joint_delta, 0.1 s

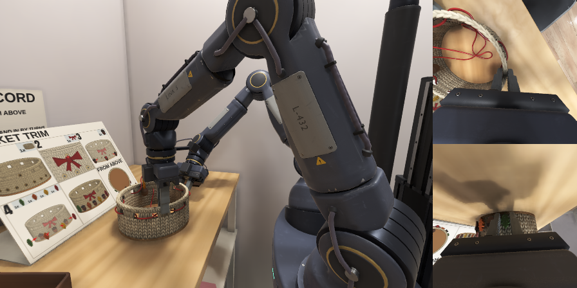R joints 11 33 5 105 36 40 -114, 491 -117 23, 17 69 -70, -97 24 0, 21. L joints -33 33 -11 94 -14 62 74, 454 65 85, 0 0 -100, -68 73 0, 11. Torso joints 402. Base. Camera 213 520 347, 22 -95 -20, -97 -23 1

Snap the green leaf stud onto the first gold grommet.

R498503499498497502500515 L501500500499501501499489 B500500500
